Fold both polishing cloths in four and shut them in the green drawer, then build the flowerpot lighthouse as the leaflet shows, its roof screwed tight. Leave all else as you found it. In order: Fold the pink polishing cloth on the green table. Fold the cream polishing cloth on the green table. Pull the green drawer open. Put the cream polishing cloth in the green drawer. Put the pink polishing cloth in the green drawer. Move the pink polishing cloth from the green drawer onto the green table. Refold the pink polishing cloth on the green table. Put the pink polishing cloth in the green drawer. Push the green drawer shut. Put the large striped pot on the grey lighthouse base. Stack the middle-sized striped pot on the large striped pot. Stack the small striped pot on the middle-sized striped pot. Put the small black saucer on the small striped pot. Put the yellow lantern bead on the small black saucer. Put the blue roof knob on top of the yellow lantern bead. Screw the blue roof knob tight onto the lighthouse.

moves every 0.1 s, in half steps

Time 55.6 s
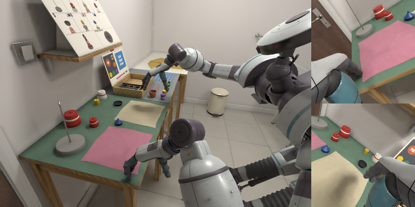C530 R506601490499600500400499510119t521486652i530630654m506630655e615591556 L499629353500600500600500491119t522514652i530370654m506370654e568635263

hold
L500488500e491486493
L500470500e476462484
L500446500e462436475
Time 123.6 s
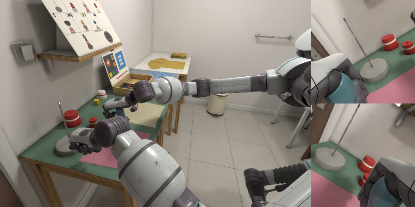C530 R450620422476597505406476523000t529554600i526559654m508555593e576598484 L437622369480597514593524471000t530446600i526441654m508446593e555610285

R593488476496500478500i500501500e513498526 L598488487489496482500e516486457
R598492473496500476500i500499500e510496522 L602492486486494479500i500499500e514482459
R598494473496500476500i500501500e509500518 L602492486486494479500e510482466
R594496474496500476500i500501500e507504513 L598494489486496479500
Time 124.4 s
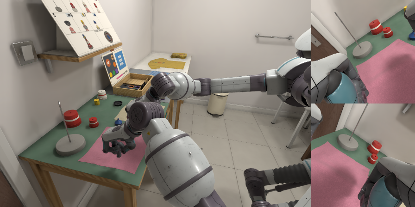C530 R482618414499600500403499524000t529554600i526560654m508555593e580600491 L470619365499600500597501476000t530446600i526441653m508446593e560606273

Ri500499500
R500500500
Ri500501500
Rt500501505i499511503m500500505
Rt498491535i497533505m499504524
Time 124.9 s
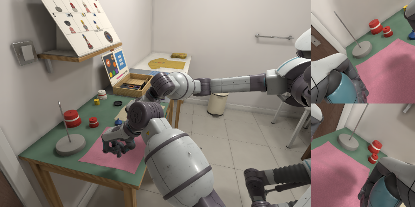C530 R482618414499600500403499524000t529554600i526561654m508554594e580599491 L469619365500600500597500476000t530446600i526441653m508446593e560606273

Rt494462552i498554503m498530550
Rt493440545i502560497m498558553
Rt494440521i506543495m499570536
Rt498465503i503522496
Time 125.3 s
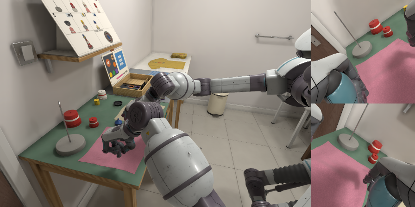C530 R482618414499600500403499524090t522502654i526619656m506605653e580599491 L469619365500600500597500476000t530446600i526441653m508446593e560606273

Rt500486498i504511497m500524501
Rt500495499m500508500
Ri502503499m500503500
hold
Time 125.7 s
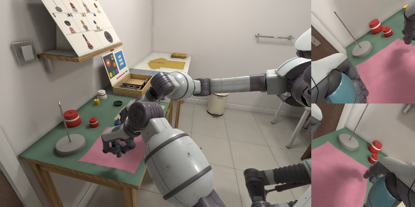C530 R482618414499600500403499524119t522486652i530630654m506630655e580599491 L469619365500600500597500476000t530446600i526441653m508446593e560606273

Li499498501
Lt500498504i498488503m500500504
Lt497509535i498471506m499496524
Lt494538552i501445503m498470550
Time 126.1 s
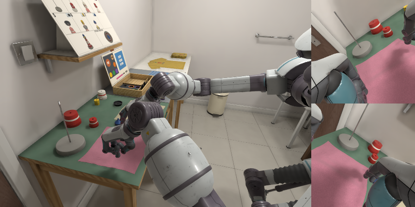C530 R482618414499600500403499524119t522486652i530630653m506630655e580599491 L469619365500600500597500476000t529445608i525432656m508446600e560606273

Lt493561546i503443499m498442554
Lt494560521i505461496m499430536
Lt497535502i504478495
Lt499514497m500476501
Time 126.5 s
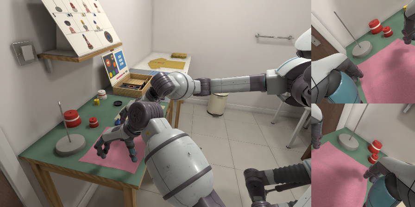C530 R482618414499600500403499524119t522486652i530630653m506630655e580599491 L469620365500600500597500476110t522509653i529379656m506378655e560606273

Lt500505498m500492499
Lt500503499m500497500
hold
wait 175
Rt500506502i500494501m500498500 Lt500492502i500502501m500502500
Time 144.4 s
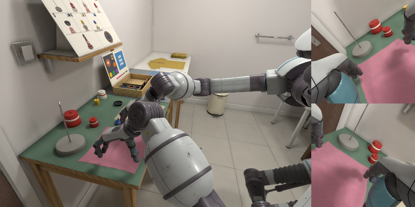C530 R482618414499600500403499524119t522486652i530629653m506630655e580599491 L469619365500600500597500476119t522514652i529372654m506370655e560606273

Rt500510502i500490501m500494500 Lt500489502i500506501m500506500
Rt500512501i500488501m500491500 Lt500486501i500509500m500509500
Rt500511500i500489500m500489500 Lt500487500i500510500m500511500
Rt500509499i500490500m500489500 Lt500490499i501510499m500511500
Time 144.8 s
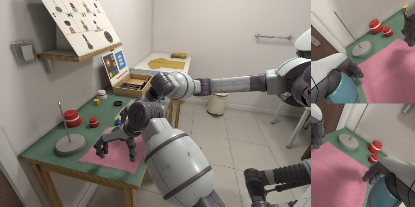C530 R482618414499600500403499524096t522500654i530615655m506620655e580599491 L469619365500600500597500476095t522497653i529383655m506380654e560606273

Rt499510500i500490500m500489500 Lt500490500i501510500m500511500
Rt500510500i500489500m500489500 Lt500490500i500510500m500511500
Rt500511500i500489500m500489500 Li500510500m500511500
Rt500510500i500495500m500489500 Li500511500m500511500
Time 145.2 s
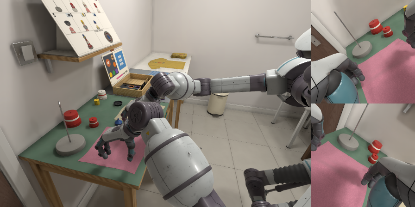C530 R482618414499600500403499524071t522512653i530602655m506606655e580599491 L469619365500600500597500476072t522487653i530396655m506394654e560606273

Rt500503500i500495500m500495500 Lt500497500i500505500m500505500
Rt500503500m500495500 Lt500497500i500504500m500505500
Rt500498500i500499500m500499500 Lt500497500i500502500m500504500
Rt500503500i500498500m500498500 Lt500499500m500501500
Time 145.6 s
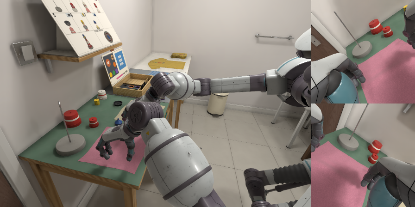C530 R482618414499600500403499524064t522515653i530599655m506601655e580599491 L469619365500600500597500476062t522484653i530401655m506401655e560606273

Rt500501500i500499500m500498500 Lt500501500i500501500m500501500
Rm500499500 Lt499500500
Rt500506500i500496500m500497500 Lt500496500i500503500m500502500
R494502501t500501500i500501500m500499500 L496502501t500498500i500501500m500501500
R479508505500500498500i500501500 L481510507500500498500t500499500i500499500
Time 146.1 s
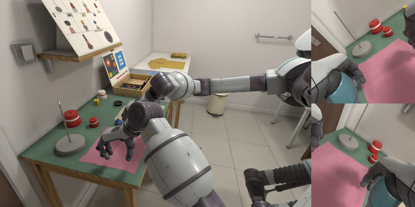C530 R481618414500600500403500524058t522519653i530597655m506598655e580599491 L469620365500600500597500476059t522482653i530403655m506402655e560606273

R464516511500498498500 L468518512i500499500
R451524517500498498500 L459524517500498498500i500499500
R451528517500498498500e493496487 L459528517500498498500
R466528511e496498491 L470528512
